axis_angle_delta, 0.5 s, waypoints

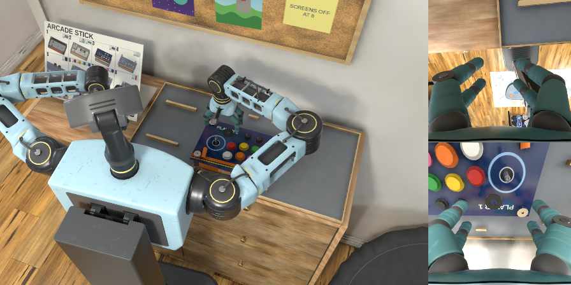R 469 -135 140, 8 0 -100, 6 100 0, 91, tips 18 -53 131, 19 55 132, -19 53 131, -19 -55 131. L 334 213 160, 0 0 -100, -17 -98 0, 44, tips 18 30 131, 19 -30 132, -19 -30 131, -19 30 131. Base. Camera -392 -354 1227, 57 17 -81, 26 -96 -1

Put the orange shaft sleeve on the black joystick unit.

right position: -7.7 4.0 -1.2; rotation: -0.03 -0.95 0.31 11.3; gripper: 4.9; thumb: 0.0 2.3 0.0; index: 0.0 -2.1 0.0; middle: 0.0 -2.2 0.0; ring: 0.0 2.2 0.0
left position: 0.0 0.0 0.0; gripper: 4.5; thumb: 0.0 0.0 0.0; index: 0.0 0.0 0.0; middle: 0.0 0.0 0.0; ring: 0.0 0.0 0.0
